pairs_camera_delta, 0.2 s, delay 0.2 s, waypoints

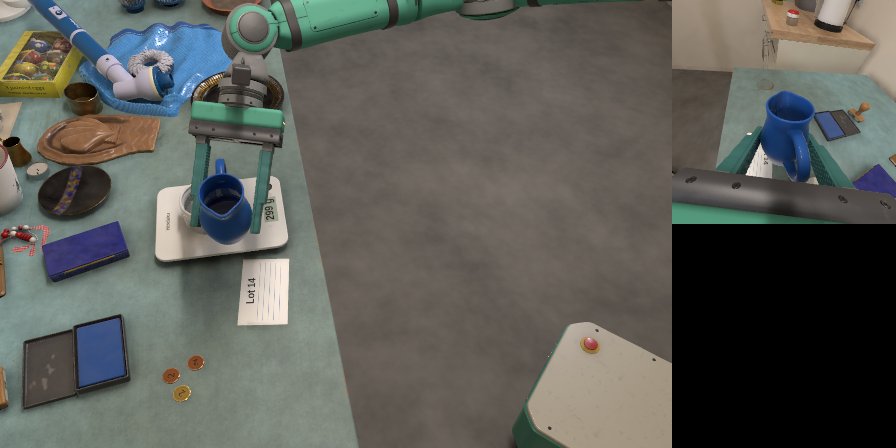R -158 -3 862, -12 99 -3, -99 -12 2, 74. Camera 1547, 1 -66 -75

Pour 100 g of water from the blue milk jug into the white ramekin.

position x=+30 y=+82 z=-62 rotation rx=-6.0 ry=-1.3 rz=-3.0 grip=-10
